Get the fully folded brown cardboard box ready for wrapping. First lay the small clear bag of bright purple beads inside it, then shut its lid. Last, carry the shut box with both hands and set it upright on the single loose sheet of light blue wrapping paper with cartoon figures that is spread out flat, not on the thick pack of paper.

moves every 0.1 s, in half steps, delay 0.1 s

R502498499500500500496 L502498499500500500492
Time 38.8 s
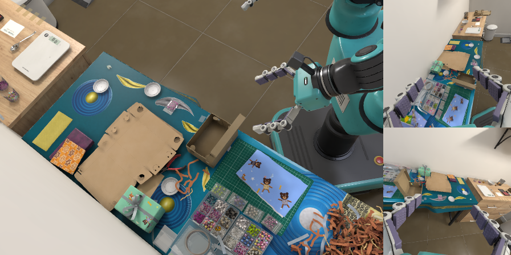C564 R503725469426542448440492579116e616635461 L514688350419559508512503599116e654647403

R493502492 L503508501500504500500
R479510482501496497487 L502522504500510500476
R456520465501494497500 L499546507500520500500
R432532450502492495489 L497570511502530499474
R418540437502490492500 L494590515503538501500
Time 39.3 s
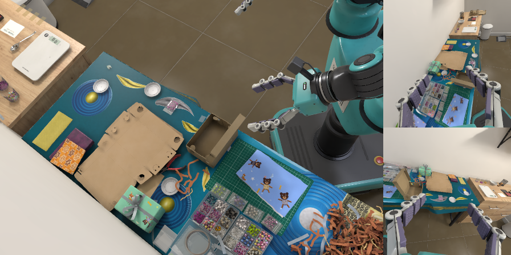C564 R498728465427543446438493578100e612635464 L514693351420559514519503598089e652645403

R410546430502488492489 L494600515503542501476
R406546428502486492500 L497604515502544499500
R406548426502486492490 L499604514502544499476
R406548426504488491500 L499604514501546497500
R406548426504488491489 L497604515502546499478
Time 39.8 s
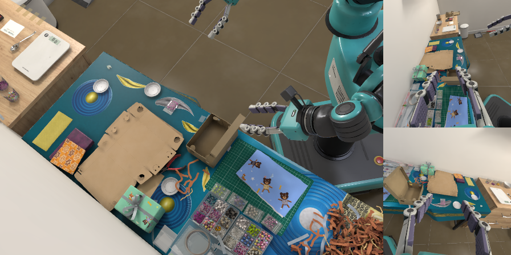C564 R478738450435548441431496572074e587637472 L512716354428557539549501587040e633637392

R406546428502488492500 L499602514501544497500
R405546429502488492491 L499596514501542497490
R407546430502488492500 L499580512501536497500
R411544432503488494496 L500560509501526497500
R426536442502490495500 L501536506499516498500
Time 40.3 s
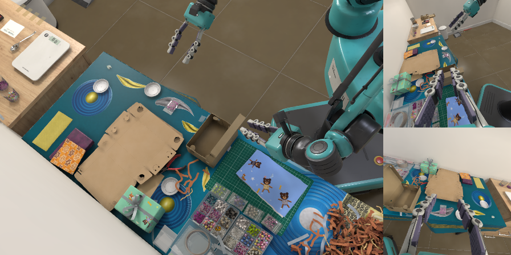C564 R457749434444554437424499565053e565645471 L511737357444557560573500568018e607635370

R444526460503492496500 L503516505499508498500
R467514477501496497500 L504502503
R485504490
hold
hold
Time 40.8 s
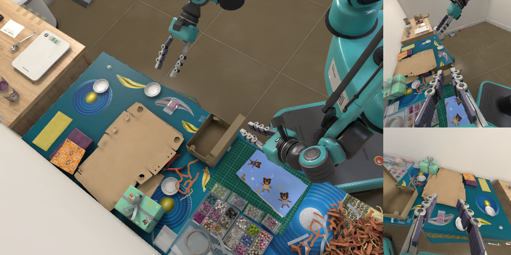C564 R447754427449556435421500562052e553652468 L511740358447557563576500565018e601637365

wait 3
R504496503 L503494501
R504494503
hold
hold
L501496502
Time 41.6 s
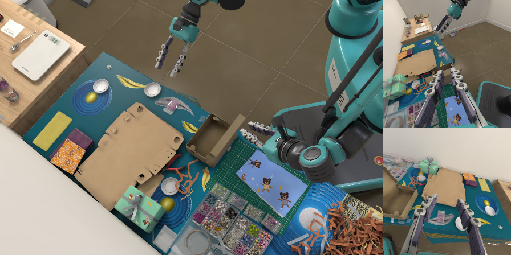C564 R447754427449556435421500562052e554652468 L511740357447557563576500565018e601637365

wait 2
R501500502 L503500501
R501510502e496516500 L503510501e496516497
R501526502e497532499 L503526501e496530497
R503542501e496548500 L503542501e496546497
R502554499e493558499 L501556502e492554493
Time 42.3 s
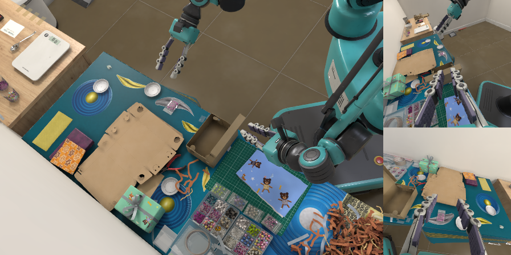C564 R447758427449556435421500562052e553656468 L511744358447557563576500565018e601641365

R502560499e491562500 L501560502e488558491
R502560499e491562500 L500560500e489558492
R501554502e494558501 L502554499e495556496
R503548501e497554499 L503550501e496554497
R503546501e498554501 L503546501e499552498
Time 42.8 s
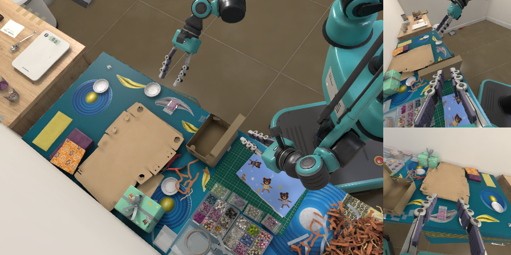C564 R447771427448556435421500562052e552666468 L511756358447557563576500565018e600651364

R503548501e497554499 L503548501e497554499
R501550502e496556500 L503550501e496554497
R501550502e496556500 L503550501e496554497
R501548502e497554499 L503548501e497554499
R503546501e498554501 L503546501e497552499
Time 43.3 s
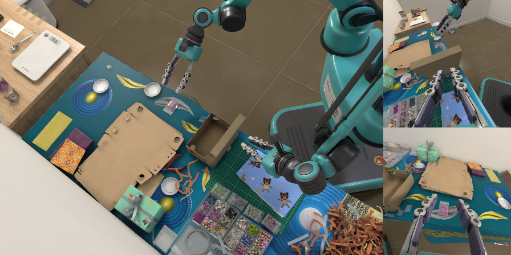C564 R447782427448556435421500562052e552678468 L511768358447557563576500565018e600662364

R503540501e503550501 L503542501e504552503
R503530501e504540500 L501530502e506542506
Le504526503
hold
hold
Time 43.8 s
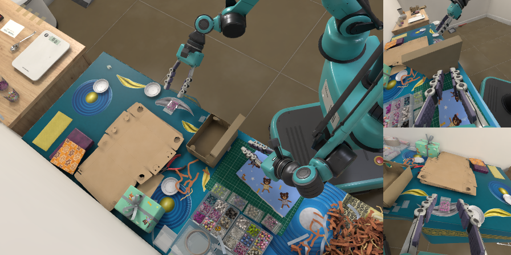C564 R447789427449556435421500562052e554687468 L511775358447557563576500565018e602672365

hold
hold
R496512497
R491526491
R485546485
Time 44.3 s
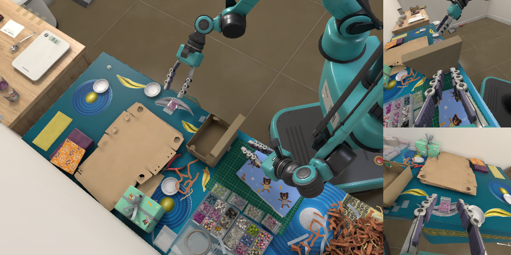C564 R447790427448556435422500562052e553687468 L511775358447557563576500565018e602672365

R483558482500498500500
R484560483
R488552486
R493538490
R494526494
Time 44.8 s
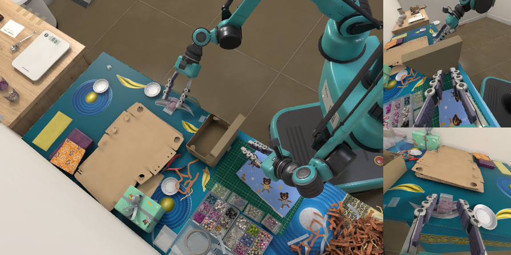C564 R443803423449555434421500561052e544696466 L511775358447557563576500565018e602672365

R498514496
R500506500500500500470
R500500500
R499498498
hold
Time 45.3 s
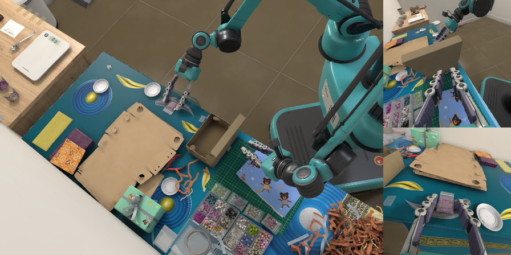C564 R443805423449555434421500561044e541699466 L511775358447557563576500565018e602672365

hold
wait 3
R502496499
R502484499
R503470496
R508446493
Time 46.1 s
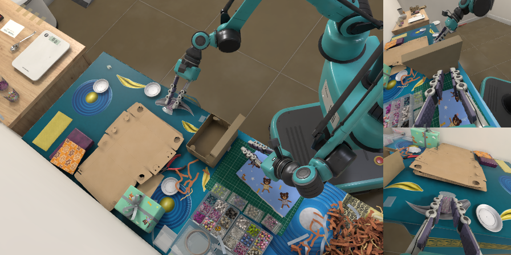C564 R442804422449555434421500561022e541698466 L511775358447557563576500565018e602672365

R516430487
R523424479
R525430475
R523444479
R519460485
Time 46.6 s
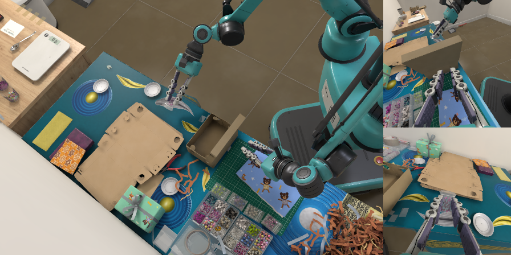C564 R446791419449556434421500561022e551689464 L511775358447557563576500565018e602672365

R511476492
hold
hold
hold
R514496488502500499500
R529494473504500498500
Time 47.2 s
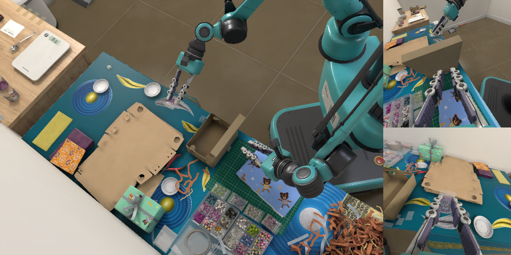C564 R448787417449556434421500561022e555686464 L511775358447557563576500565018e602672365

R551492447507498496500
R566492433508498493500
R577492420510496493500
R582490417511496492500
R584490416511496492500
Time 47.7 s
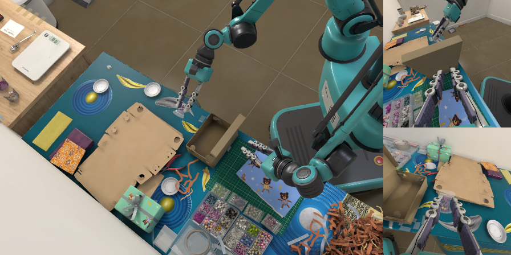C564 R458786406452560436420500561022e562682459 L511775358447557563576500565018e602672365

R586492415511496492500
R583496414511496492500
R577506420510496493500
R556532436506496494500
R534558457504498495500
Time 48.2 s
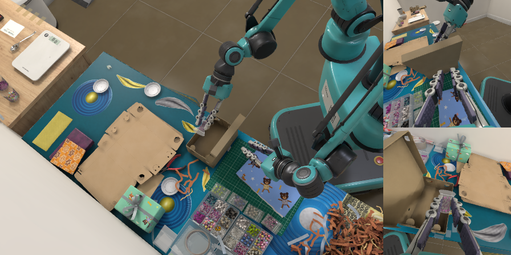C564 R476786387457569441419500558022e573677453 L511775358447557563576500565018e602672365

R512572475
R502572487
R500558496
R500542500
R501520502
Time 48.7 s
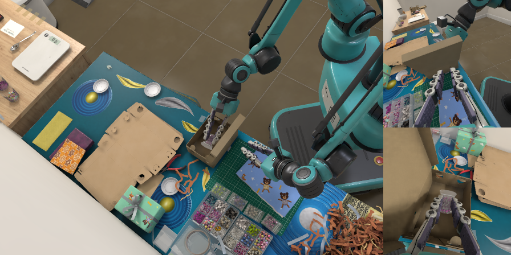C564 R479800381459570442418500558022e564683446 L511775358447557563576500565018e602672365

R502506504
hold
hold
hold
R501498502500500500520
hold
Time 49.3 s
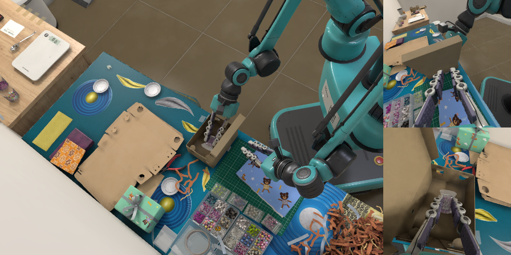C564 R479803381459571442418500558022e562685445 L511775358447557563576500565018e602672365

hold
hold
hold
hold
R501494502
R501480502
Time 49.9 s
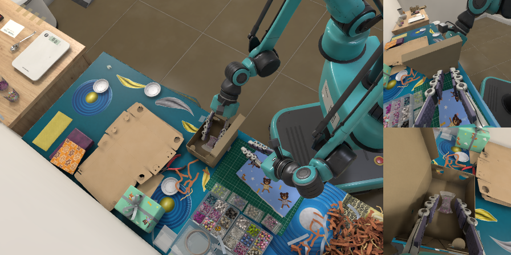C564 R479803381459571442418500558042e562685445 L511775358447557563576500565018e602672365

R501462502500500500496
R505436504
R510418510498502501489 L503496501
R525418530
R540434549498504501494
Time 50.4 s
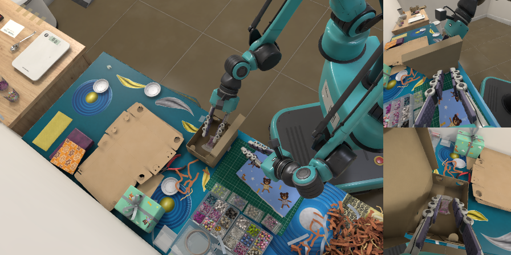C564 R480792382459571443419500558030e569680449 L511775357447557563576500565018e602672365

R558466569
R568494579500504500495
R569512581500504500500
R562516573500504500500
R549514558500504500500
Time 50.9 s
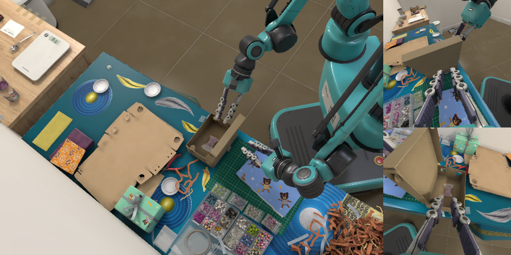C564 R493788396458571443420500560020e583674457 L511775357447557563576500565018e601672365

R536510542
R521504523
R510500510
hold
hold
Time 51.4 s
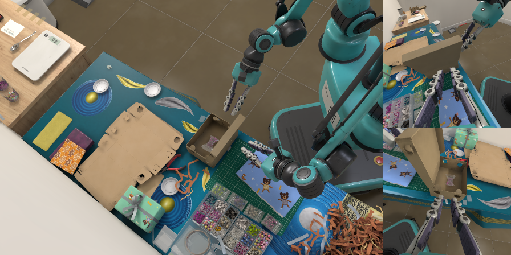C564 R498790403457571444421500561020e586673460 L511775357447557563576500565018e601672365

L486492512
L471488522
L452484537500504500500
L444482544498506501500
L442482545498518501500
L444484544501528502500
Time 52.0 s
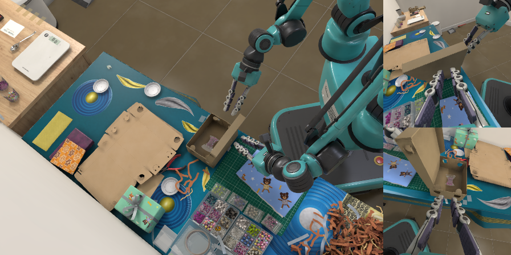C564 R498790403457571444421500561020e586672460 L504773363449558563578500563018e600672366

L444490544501536502500
L442496545501540502500
L441502546500542500500
L442506547500544500500
L444516544500544500500
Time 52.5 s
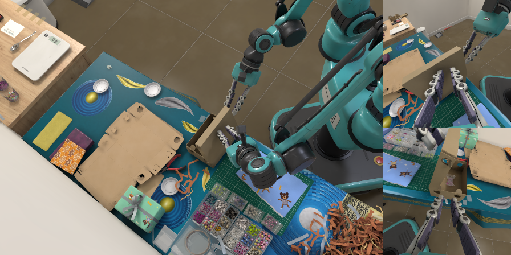C564 R498790403457571444421500561020e586672460 L491772372466558574591500541018e587677363

L447526540501544502500
L452540533501542502500
L457548526501542502500
L464552517500536500500
L467548511500528500500
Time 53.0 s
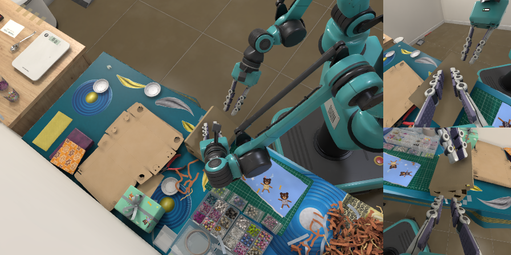C564 R498790403457571444421500561020e586672460 L480779380492557581600500510018e567688359

L474540507500518500500
L478534505500510500500
L484526504
L486522503498502501500
L492514502
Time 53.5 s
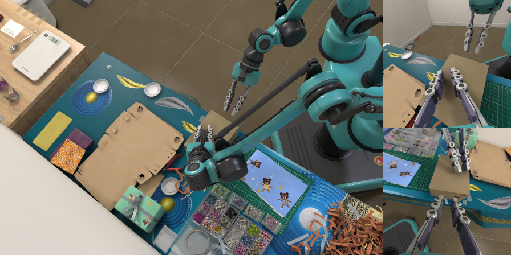C564 R498790403457571444421500561020e586672460 L474788382504557582600500495018e555699358

L496506502
L501500502500500500500
L501496502
hold
L500494500
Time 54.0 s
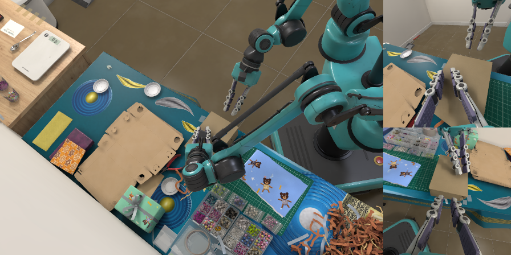C564 R498790403457571444421500561020e586672460 L472791382504557582600500494018e553701357

L501478497496504502500
L498462492490510503500
L492462477483520507500
L485472465477528508500
L481488451473532510500
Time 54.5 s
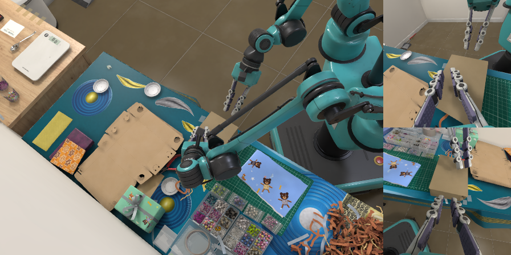C564 R498790403457571444421500561020e586672460 L471786379509563577599502487018e555699358

L478494446472534511500
L479498443470534512500
L477500444470536512500
L477502444470536512500
L477504444470536512500
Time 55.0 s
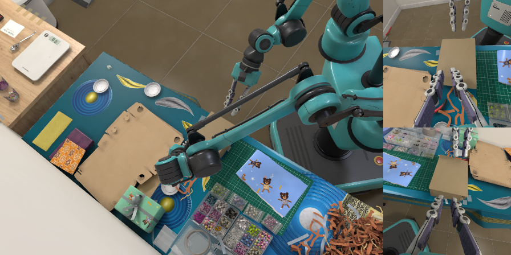C564 R498790403457571444421500561020e586672460 L466785367521578558592504461018e551703359

L478510446470534512500
L480516450472530511500
L483518459477524508500
L489516472483518507500
L494510485
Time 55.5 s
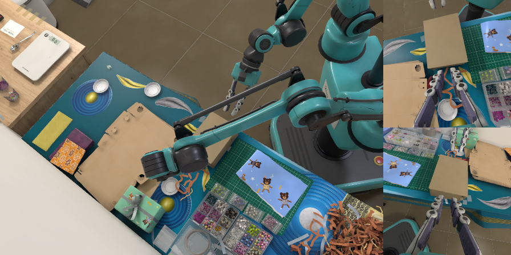C564 R498790403457571444421500561020e586672460 L461789357526589537581501441018e546709360

hold
L500498500498502501500
hold
hold
R500512500 L505512504
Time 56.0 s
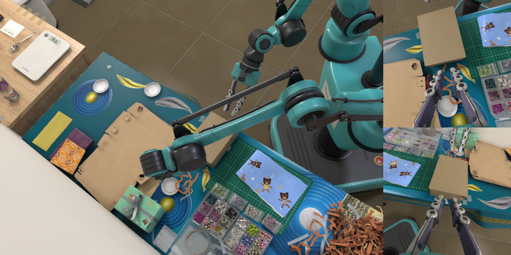C564 R498790403457571444421500561020e586672460 L461790355526591533578500438018e545710360

R498528496 L508528507
R493548492 L510550510
R492556489 L511558512
R487548484500502500500 L514550517
R485532481 L518534520
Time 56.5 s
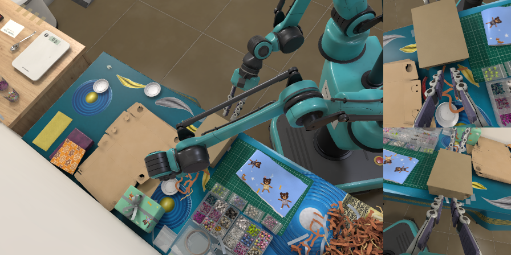C564 R497799401457570444421500561020e577676456 L462799357526591533579500438018e545711360

R486514483 L519514522
R489504483 L518502520
hold
R497496495
R497488495498500501497 L504486507
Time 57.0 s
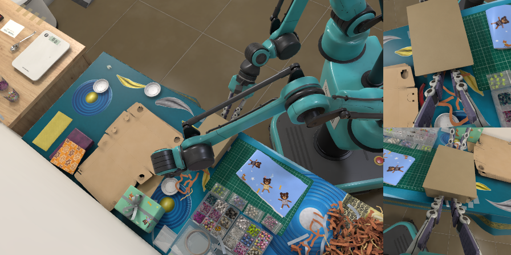C564 R495802398456571445422500562020e570679453 L465802360526591533579500438018e546709362

R498476496 L504474507
R498462496 L505460509
R498454496 L507454508
R496458497 L506458506
R496466497 L506466506
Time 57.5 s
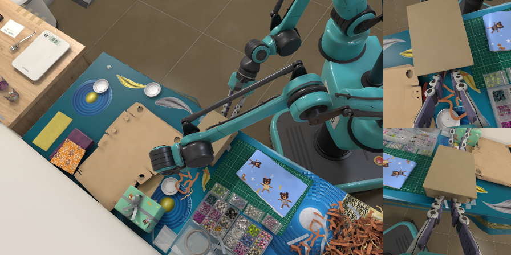C564 R495796398456571445422500562017e576676455 L465796360525591532579500438018e547707362

R496480497499500503500 L504478507
hold
hold
hold
R501494493498494501500 L515494499502494499500
R504492491498488501500 L527494490502488499500
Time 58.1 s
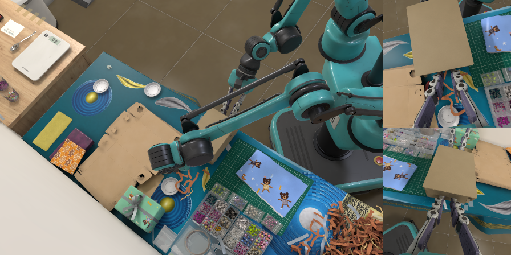C564 R495793399456571445422500562017e580674457 L465793360525591532579500438018e548705363

R507490487498478501500 L544490476502478499500
R511490483500470500500 L559488466502470499500
R513490477500462500500 L573486458502464499500
R513488473498458501500 L582486454502460499500
R513488470498456501500 L588486452502456499500
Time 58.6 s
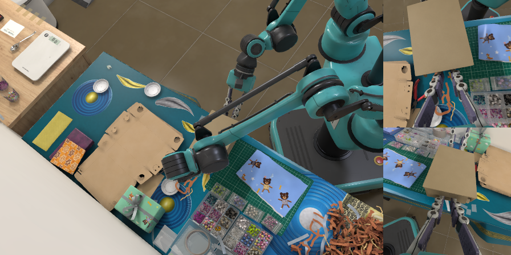C564 R497792396466571438412500548017e580675457 L473792354519591536588500452018e556697360

R511488467498456501500 L589488454504456498500
R514490463498454501500 L590490456504456498500
R513492461498454501500 L589492459504456498500
R514496458498454501500 L591496462501456497500
R513498457498454501500 L590498465501454497500
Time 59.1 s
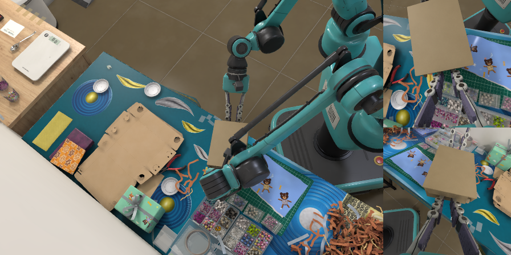C564 R500790390488571431401500516017e574677456 L492790342506591541599501484018e572686357

R514500454498454501500 L591498467501456497500
R515498451498454501500 L588498469502456499500
R515498449498456501500 L589498470502456499500
R516498446498456501500 L589498475502454499500
R517500443498454501500 L588498478502454499500
